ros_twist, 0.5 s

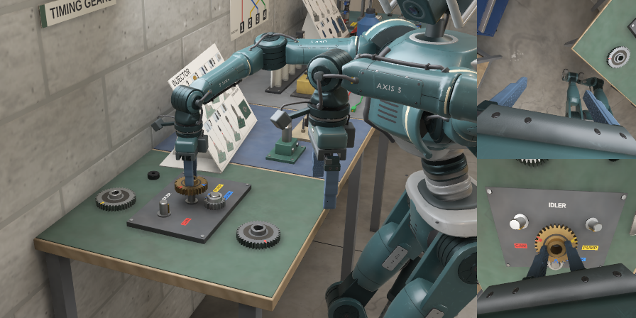R 568 -99 85, -1 -1 -100, -17 -99 1, 33. L 318 344 287, 0 0 -100, 0 -100 0, 110. Base. Camera 509 1302 789, -4 -91 -42, -100 4 0

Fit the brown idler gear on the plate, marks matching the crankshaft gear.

right_twist: {linear: {x: 0.001, y: 0.000, z: -0.025}, angular: {x: 0.00, y: 0.00, z: 0.00}}
right_gripper: {position: 0.000}
left_twist: {linear: {x: 0.000, y: 0.000, z: 0.000}, angular: {x: 0.00, y: 0.00, z: 0.00}}
left_gripper: {position: 0.110}
cmd_vel: {linear: {x: 0.000, y: 0.000}, angular: {z: 0.000}}
